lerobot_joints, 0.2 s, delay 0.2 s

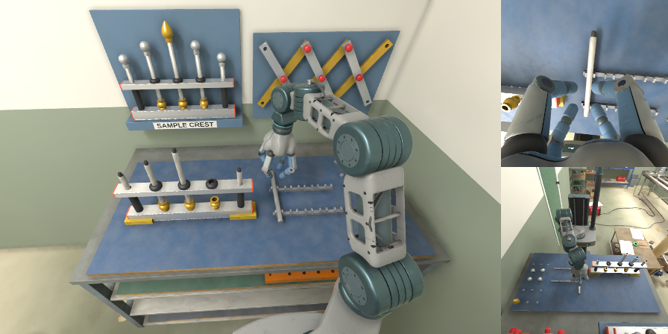R joints 40 -54 25 80 -19 76 164, 581 37 143, -5 7 -100, -67 -74 -2, 40, tips 0 -29 157, 30 0 157, 0 30 157, -30 0 157. Torso joints 585. Base. Head -4 43. Camera 23 158 683, 73 -5 -68, -6 -100 0
{"j1.pos": 40.1, "j2.pos": -54.1, "j3.pos": 24.7, "j4.pos": 79.8, "j5.pos": -18.8, "j6.pos": 76.5, "j7.pos": 164.1, "grip.pos": 25, "thumb_x.pos": 0.0, "thumb_y.pos": -29.4, "thumb_z.pos": 157.0, "index_x.pos": 29.6, "index_y.pos": 0.0, "index_z.pos": 157.3, "middle_x.pos": 0.0, "middle_y.pos": 29.8, "middle_z.pos": 157.3, "ring_x.pos": -29.8, "ring_y.pos": 0.0, "ring_z.pos": 157.0, "t1.pos": 585.2, "forward.pos": 0.0, "left.pos": 0.0, "turn_left.pos": 0.0, "pan.pos": -3.7, "tilt.pos": 42.9}

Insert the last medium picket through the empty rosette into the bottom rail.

{"j1.pos": 36.5, "j2.pos": -51.8, "j3.pos": 35.4, "j4.pos": 72.9, "j5.pos": -4.2, "j6.pos": 75.4, "j7.pos": 154.7, "grip.pos": 25, "thumb_x.pos": 0.0, "thumb_y.pos": -29.8, "thumb_z.pos": 156.9, "index_x.pos": 29.9, "index_y.pos": 0.0, "index_z.pos": 157.2, "middle_x.pos": 0.0, "middle_y.pos": 29.7, "middle_z.pos": 157.4, "ring_x.pos": -29.6, "ring_y.pos": 0.0, "ring_z.pos": 156.9, "t1.pos": 585.3, "forward.pos": 0.0, "left.pos": 0.0, "turn_left.pos": 0.0, "pan.pos": -3.7, "tilt.pos": 42.9}
